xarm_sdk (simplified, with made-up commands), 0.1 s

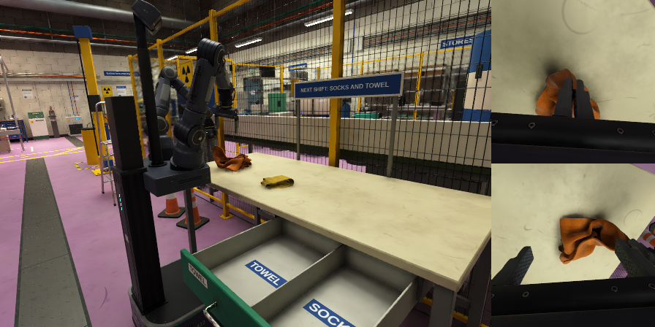R 364 -47 1093, 13 24 -96, -40 90 17, 110. L 409 189 954, 5 -8 -100, 83 56 0, 3. Base. Camera -467 -1253 1249, 60 76 -24, 78 -63 -5
right.set_servo_cartesian([364.3, -46.7, 1092.8, 169.9, 12.0, -158.3])
right.set_gripper_position(850)
left.set_servo_cartesian([408.9, 189.0, 954.4, -180.0, 5.3, 124.1])
left.set_gripper_position(23)
base.move(0.0, 0.0, 0.0)

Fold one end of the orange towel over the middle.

right.set_servo_cartesian([364.2, -46.8, 1092.9, 169.9, 12.0, -158.3])
left.set_servo_cartesian([441.9, 193.2, 987.2, -179.9, 5.3, 118.1])
left.set_gripper_position(0)
base.move(0.0, -0.1, 0.0)
